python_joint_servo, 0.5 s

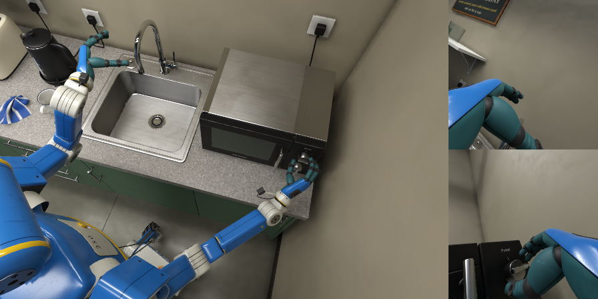R joints 26 4 31 65 -37 26 89, 746 -368 196, 93 36 0, 28 -73 62, 54, tips 15 12 124, 21 81 125, 4 81 125. L joints 31 28 4 138 -9 -90 98, 582 288 488, 94 -26 -22, -30 -93 -20, 96, tips 15 12 123, 21 -106 124, 4 -106 125. Torso joints 760. Base. Camera 231 -354 1170, 36 23 -90, 58 -81 2
right.servo_j([0.449, 0.071, 0.547, 1.143, -0.638, 0.453, 1.557])
right.gripper.move(0.054)
right.move_thumb(0.015, 0.012, 0.124)
right.move_index(0.021, 0.081, 0.125)
right.move_middle(0.004, 0.081, 0.125)
left.servo_j([0.546, 0.487, 0.071, 2.400, -0.157, -1.565, 1.707])
left.gripper.move(0.096)
left.move_thumb(0.015, 0.012, 0.123)
left.move_index(0.021, -0.106, 0.124)
left.move_middle(0.004, -0.106, 0.125)
torso.move(0.760)
base.move(0.000, 0.000, 0.000)

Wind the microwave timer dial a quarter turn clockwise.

right.servo_j([0.356, 0.050, 0.504, 1.190, -0.558, 0.315, 1.726])
right.move_middle(0.004, 0.082, 0.125)
left.servo_j([0.546, 0.487, 0.070, 2.398, -0.157, -1.563, 1.707])
